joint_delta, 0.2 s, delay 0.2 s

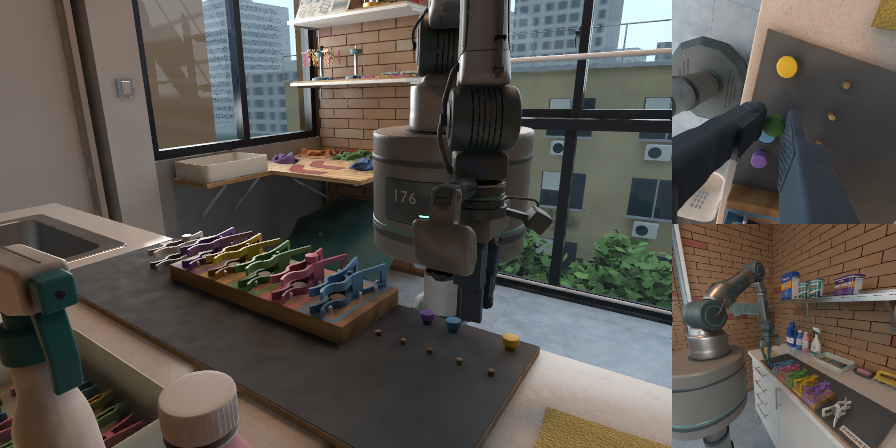R joints -29 48 119 0 12 120, 427 222 59, 1 0 -100, 100 -2 1, 18. Torso joints 411. Base. Camera 967 414 347, -76 -58 -28, -60 80 -3

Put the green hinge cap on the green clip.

R602423568478506419482 B500500500
